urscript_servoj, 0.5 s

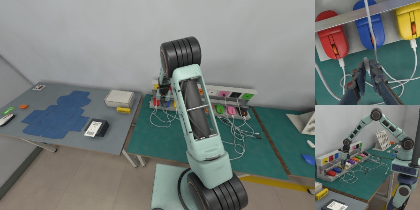R joints -28 47 -10 97 8 28 15, 563 181 99, 17 0 -99, -2 -100 0, 11. Torso joints 437. Base. Camera -3 146 770, 64 9 -76, 14 -99 0
servoj([-0.4899, 0.8142, -0.1793, 1.6997, 0.1465, 0.4841, 0.2680])
rq_move(235)
set_torso([0.437])
set_base([0.000, 0.000, 0.0000])

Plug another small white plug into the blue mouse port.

servoj([-0.4288, 0.8635, -0.1504, 1.7184, 0.1506, 0.4082, 0.2232])
rq_move(244)
set_base([0.000, 0.000, -0.0002])
